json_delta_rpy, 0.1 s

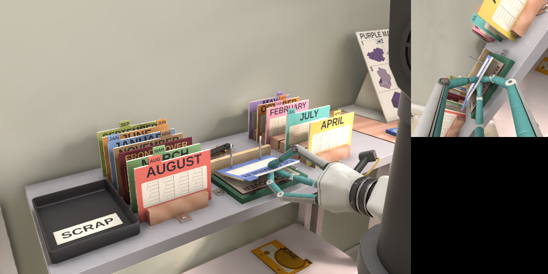R 411 -197 817, 98 3 -19, -19 0 -98, 0, tips 0 -9 199, 5 2 198, -4 2 199. Base. Camera -93 255 1144, 81 -47 -35, -51 -86 -2

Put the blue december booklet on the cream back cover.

{"arm": {"grip": 0.11}}
